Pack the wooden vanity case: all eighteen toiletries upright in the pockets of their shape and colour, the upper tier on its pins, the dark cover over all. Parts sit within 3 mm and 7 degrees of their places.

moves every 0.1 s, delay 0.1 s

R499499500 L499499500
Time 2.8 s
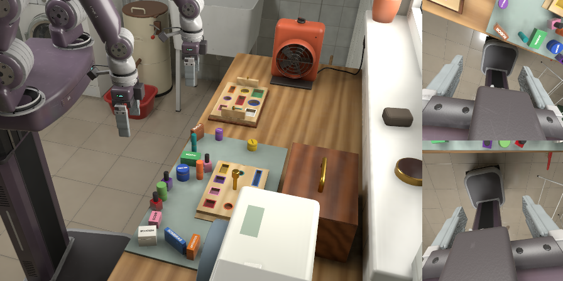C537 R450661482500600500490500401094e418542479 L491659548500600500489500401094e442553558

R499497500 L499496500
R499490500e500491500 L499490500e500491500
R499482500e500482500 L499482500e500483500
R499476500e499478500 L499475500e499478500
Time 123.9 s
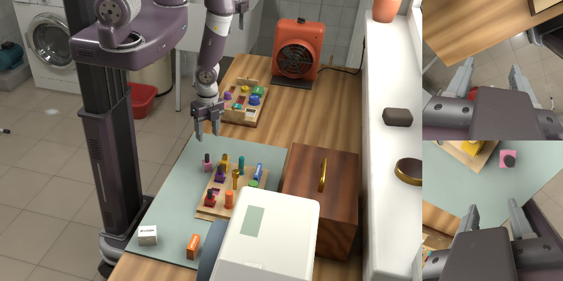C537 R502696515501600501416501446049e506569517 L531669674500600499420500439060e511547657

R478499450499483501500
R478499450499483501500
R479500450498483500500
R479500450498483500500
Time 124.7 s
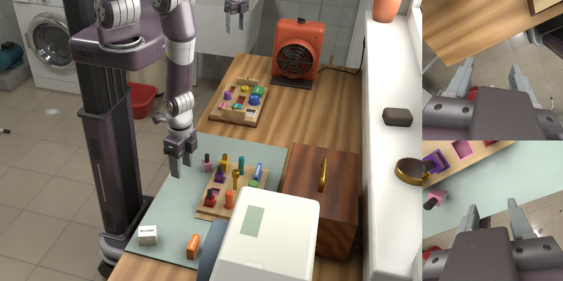C537 R483695473500600501454501411049e483569478 L531669674500600500420500439060e511547657

R479499451499483500500
R479499449499483500500
R480499448500483500500e473506480
R480500447500483500500e473509484
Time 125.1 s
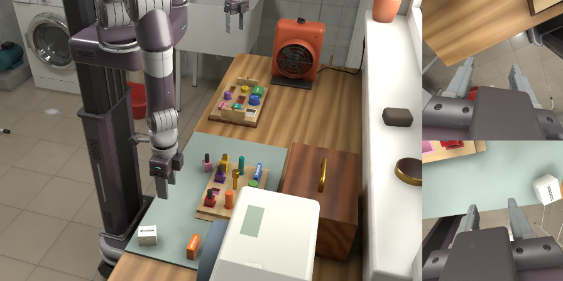C537 R475695452500600500478500403049e472570465 L531669674500600500420500439060e511547657

R479504451499483500500 Le500499500
R481509457499484500500
R485513466499487500500
R490516479499490500500
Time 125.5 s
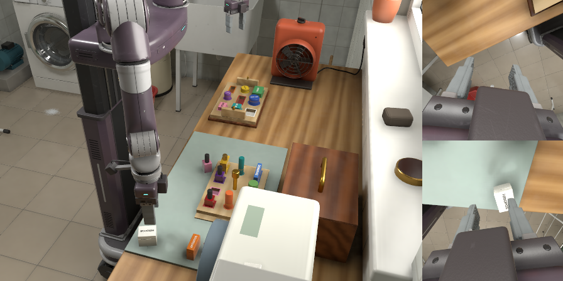C537 R466698432501600501502501400049e461575458 L531669674500600500420500439060e511547657

R495513489499494500500
R498507496
hold
hold
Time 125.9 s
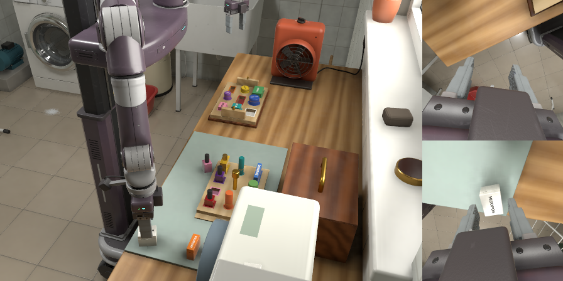C537 R465702428501600501509501400049e459582456 L531669674500600500420500439060e511547657

R499499501
hold
hold
R499499501
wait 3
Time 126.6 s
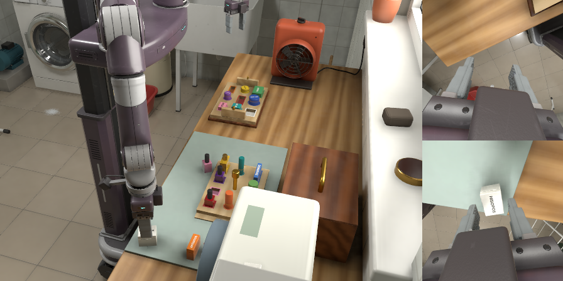C537 R465702428500600500509500400049e459582456 L531669674500600500420500439060e511547657

R499509501
R499518501
R499520501
R499517501
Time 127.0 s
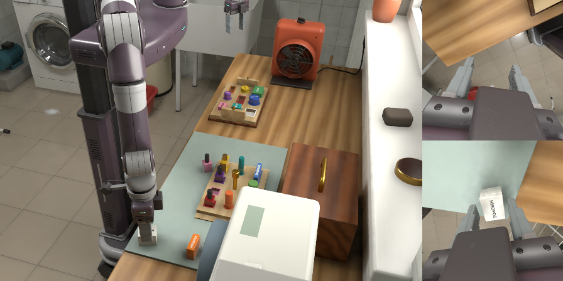C537 R464708429500600500509500400049e459586455 L531669674500600500420500439060e511547657

R499510501
hold
hold
R500498500499500500460
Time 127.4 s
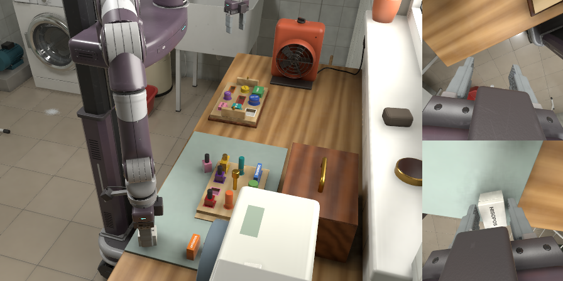C537 R464711429500600500509500400049e459590455 L531669674500600500420500439060e511547657

R500499500500500500460
R499500501500500500465
hold
R499499500
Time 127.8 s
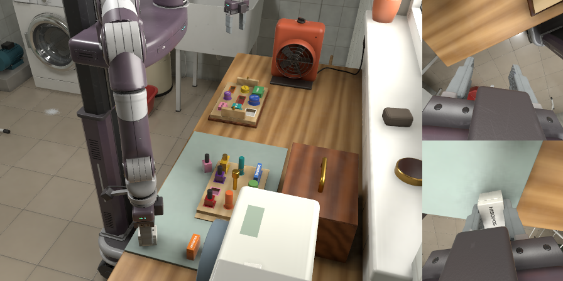C537 R464711429500600500509500400035e459590455 L531669674500600500420500439060e511547657

hold
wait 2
R500489501
R501478503500499500500
R506469513500496500500
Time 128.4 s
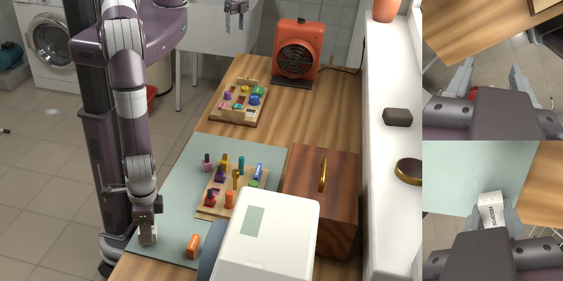C537 R465708429500600499509499400035e459588455 L531669674500600500420500439060e511547657

R512466525500492500500
R517470536501490501500
R521478544501490501500
R523485548501490500500
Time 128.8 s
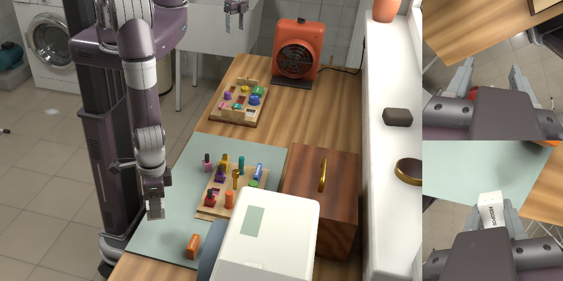C537 R471696440500600499521499402035e464574460 L531669674500600500420500439060e511547657

R524490550501489500500
R524493550501489500500
R524495550501489500500e527493529 Le501500500
R524497550501490500500e531495528 Le500500500
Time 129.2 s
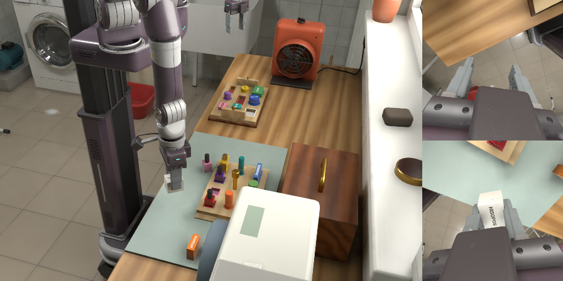C537 R482691461500600499536499407035e475566470 L531669674500600500420500439060e511547657

R523498551500490500500e536496526 Le499500500
R523498551500489500500
R524498549501489500500
R525498549501489500500
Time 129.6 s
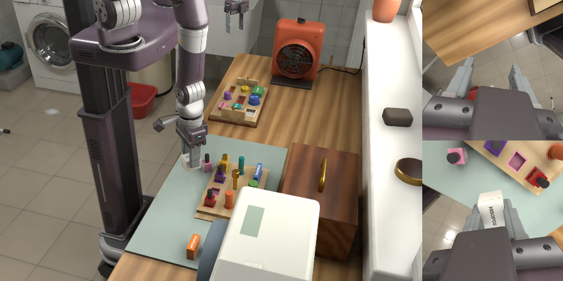C537 R493691483500600499550499413035e490564483 L531669674500600500420500439060e511547657

R524498550501490499500
R523498550501490499500
R524497549501489499500
R525497549501489500500
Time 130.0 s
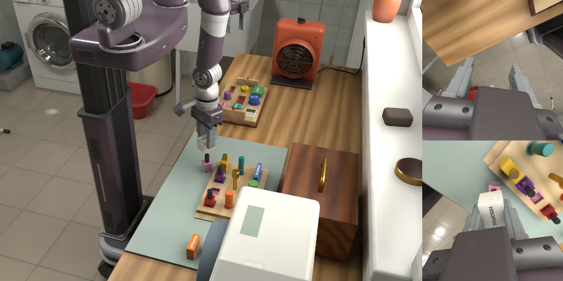C537 R504690504500600499563499422035e502563503 L531669674500600500420500439060e511547657

R525498549502489500500
R524498549502489500500
R525497548501490499500
R524498549500490499500
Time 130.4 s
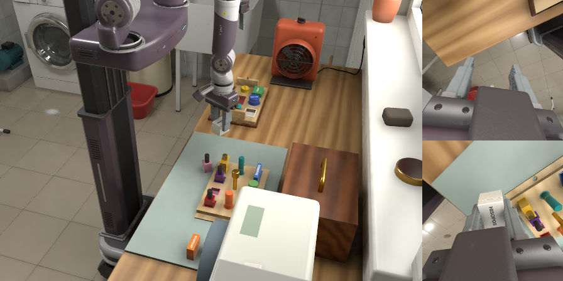C537 R515689525500600500574500433035e507563524 L531669674500600500420500439060e511547657

R524498549500489500500
R525498550500489500500
R525499550501489499500
R524500550502489499500
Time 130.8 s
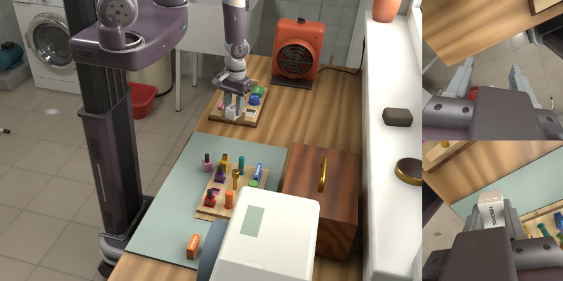C537 R526688546500600499584500446035e508564542 L531669674500600500420500439060e511547657

R523502549501490500500
R524506550501490500500
R524511548501489500500
R520518542501490499500
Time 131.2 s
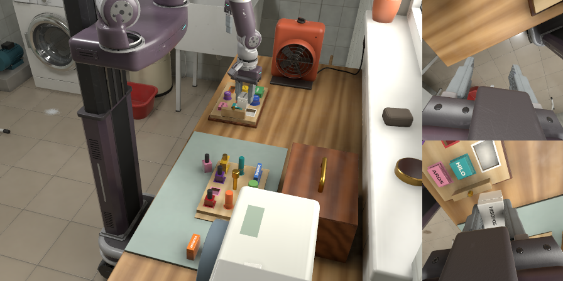C537 R537690567499600499591500459035e508570556 L531669674500600500420500439060e511547657

R516523535501491499500
R510524522501493499500
R505521510501495499500
R501512503501497499500
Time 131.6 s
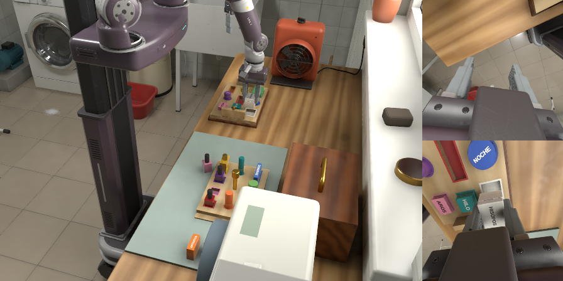C537 R544700580499600499596500471035e509583564 L531669674500600500420500439060e511547657

hold
R499500500
hold
R499500499
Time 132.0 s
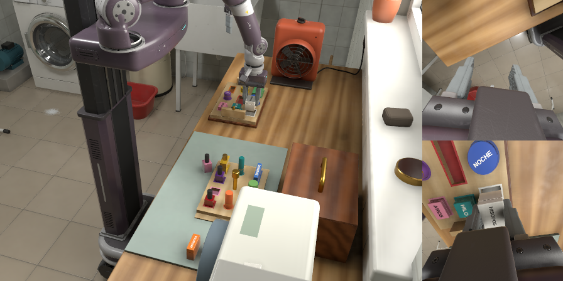C537 R544702580500600500596500472035e510586564 L531669674500600500420500439060e511547657

R499506499
R499512498501500500500
R499514498
R499512499
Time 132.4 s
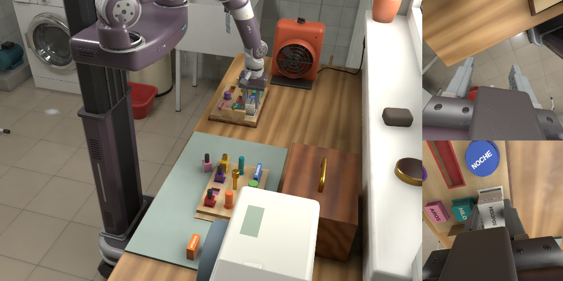C537 R544706580500600500596500472035e510589564 L531669674500600500420500439060e511547657

R498510500
R499508500
R499505499
hold
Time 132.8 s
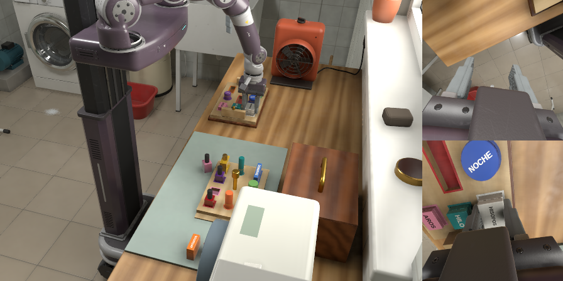C537 R544710580500600500596500472035e510594564 L531669674500600500420500439060e511547657

hold
R498499499500500500510
hold
hold
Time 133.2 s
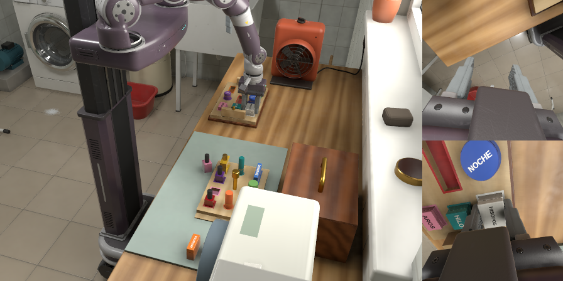C537 R544710580500600500596500472045e510594564 L531669674500600500420500439060e511547657

hold
R499494499
R499484499
R496476492500504500500
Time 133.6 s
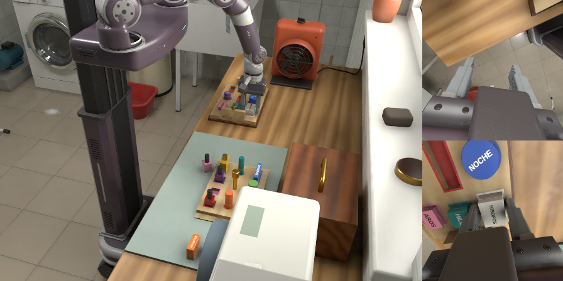C537 R544709580500600500596500472045e510593564 L531669674500600500420500439060e511547657

R489471480500509500500
R483474467500513500500
R478481458500514501500
R475488454499515501487
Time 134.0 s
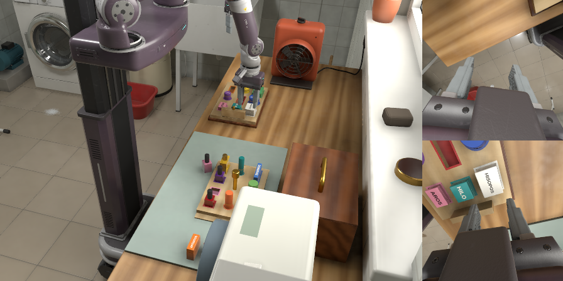C537 R539698570501600501591500459045e510580560 L531669674500600499420500439060e511547657

R475493453499515501500
R475496452499515501500
R474498451499516500500
R474499451500516500500
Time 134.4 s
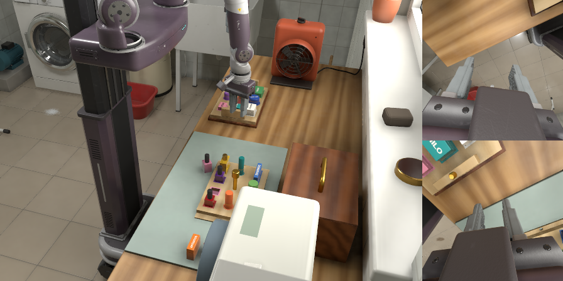C537 R529695550500600500580500440032e510572548 L531669674500600500420500439060e511547657

R474500452500515501500
R474500452500515501500
R473500452500515500500
R472500452500515500500
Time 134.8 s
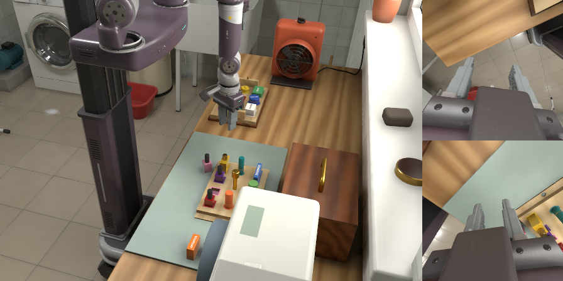C537 R518695530500600500564500423032e508569532 L531669674500600500420500439060e511547657

R473500452500515500500
R475500453500515500500
R477500456500514501500
R480501464499512501500
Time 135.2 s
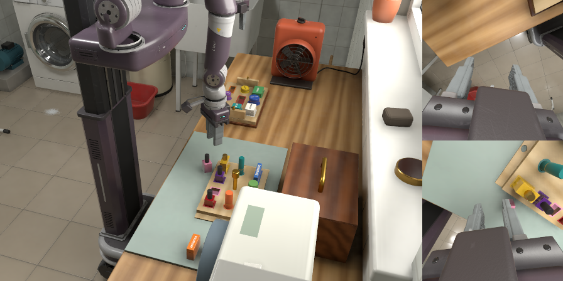C537 R507695510501600501546501411032e505569513 L531669674500600500420500439060e511547657

R485503473499509500500
R490504484499506500500
R495502493
hold
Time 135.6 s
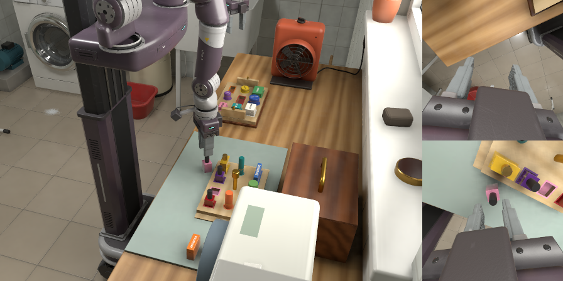C537 R502697500500600501535500407032e501570501 L531669674500600500420500439060e511547657

hold
hold
R499513500
R498526500
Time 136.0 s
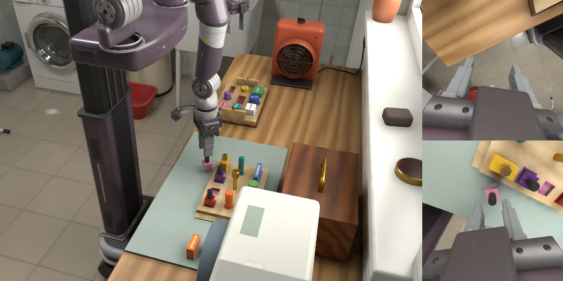C537 R502697500500600500535500406032e500570501 L531669674500600500420500439060e511547657

R499528499
R499523499
R498520500
R498516500
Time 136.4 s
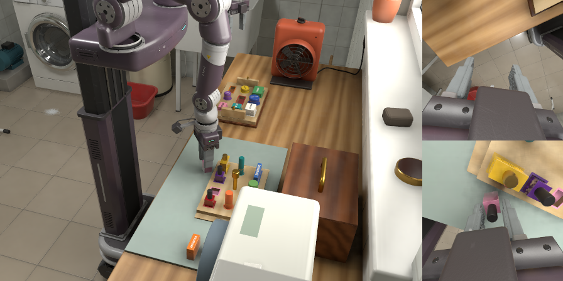C537 R502709500500600500535500406032e503581500 L531669674500600500420500439060e511547657

R499509500
hold
hold
R498499500500500500468
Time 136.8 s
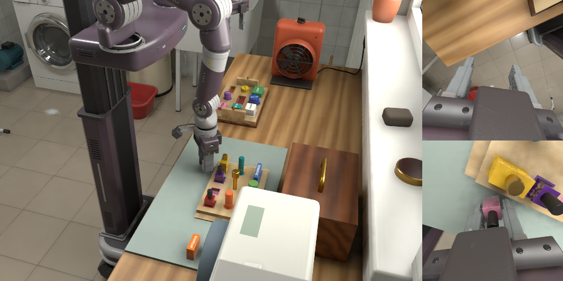C537 R502712500500600500535500406032e504586500 L531669674500600500420500439060e511547657

hold
R499500499
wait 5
R499500499
hold
hold
R499491499
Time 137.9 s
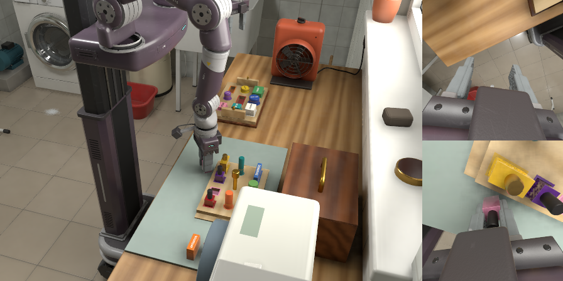C537 R502712500500600500535500406024e504586499 L531669674500600500420500439060e511547657

R499481498500502500500
R500471496500507500500
R501464492500511500500
R503464483500514500500
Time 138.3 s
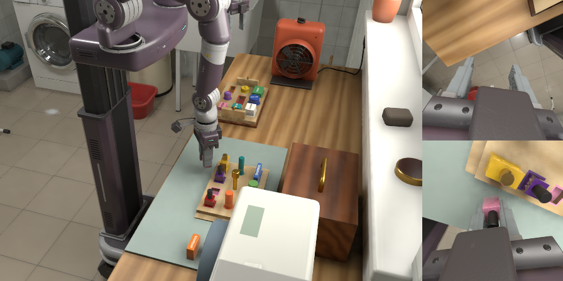C537 R502705499500600500531500405024e502578500 L531669674500600500420500439060e511547657

R504467475501516500500
R507474467501517500500
R508483462500516500500
R508496460500516500500
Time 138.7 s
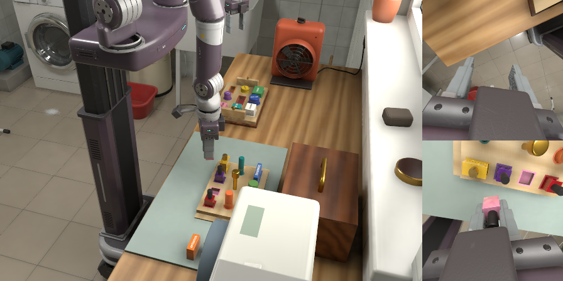C537 R504691489500600500508500400024e496565495 L531669674500600500420500439060e511547657

R508509461500517500500
R505522472500516500500
R502529483499514500500
R500527492499511499500
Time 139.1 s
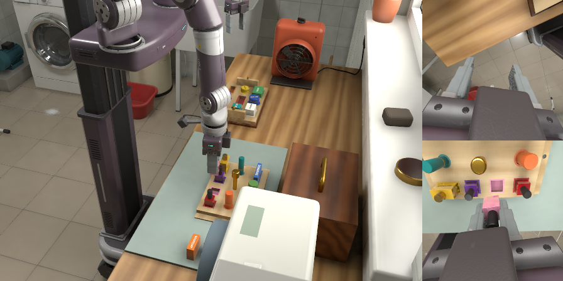C537 R507694474500600501484501401024e494570486 L531669674500600500420500439060e511547657

R499520498499508499500
R499510500
R499503500500501500500
hold
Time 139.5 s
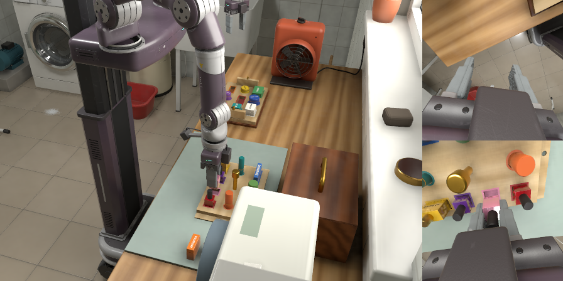C537 R508703472500600500473500404024e495579484 L531669674500600500420500439060e511547657

hold
R499506501
R500513502
R500514501
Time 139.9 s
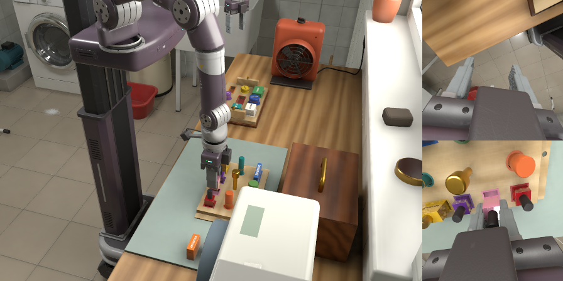C537 R508704472500600500472500404024e496580483 L531669674500600500420500439060e511547657

R499511500
R499509500
R498507500
R499503500
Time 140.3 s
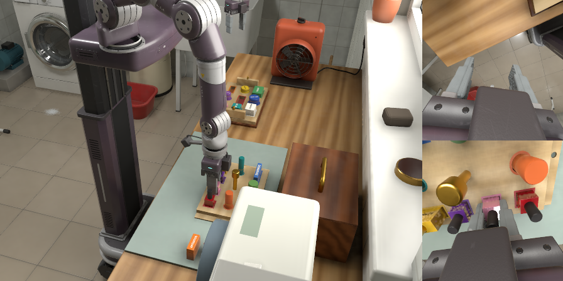C537 R508710472500600500472500404024e497585483 L531669674500600500420500439060e511547657

hold
hold
hold
R499500500
R499500500500500500510
